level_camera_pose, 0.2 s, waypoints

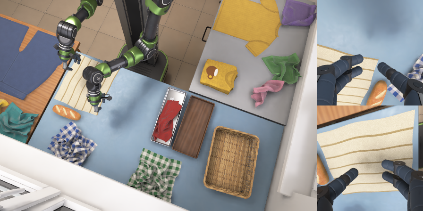R -487 1113 508, -5 99 -13, 48 13 87, 40, tips 0 -29 146, 12 28 147, -12 28 147. L -319 1127 275, -3 100 -8, -15 -8 -98, 25, tips 0 22 145, 12 -20 147, -12 -20 147. Base. Camera 1268, 1 97 23, 100 -1 0
R378778377495599487548513587040t500500500i500500500m500500500 L420782319497600492485492402025t500500500i500500500m500500500 B500500500

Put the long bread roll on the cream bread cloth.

R378778377495599487547514587040t500501500 L421782319497600492485492402025m500500499 B516474500
